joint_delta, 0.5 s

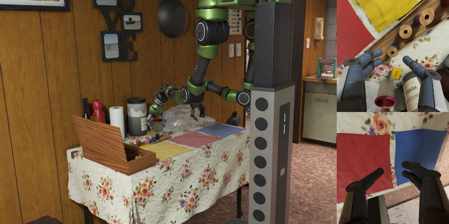R joints -2 2 107 23 -105 103, 466 -210 118, -2 -31 -95, -7 -95 31, 39, tips 0 -29 145, 12 27 147, -12 27 147. L joints -27 27 64 -39 -79 -105, 623 25 84, 0 1 -100, 71 71 0, 44, tips 0 31 145, 12 -30 147, -12 -30 146. Torso joints 674. Base. Camera -782 1545 647, 64 -74 -22, -76 -65 -3

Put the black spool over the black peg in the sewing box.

R500500500500500500501t500500500i500500500m500500500 L501510431492547538500t500500500i500500500m500500500
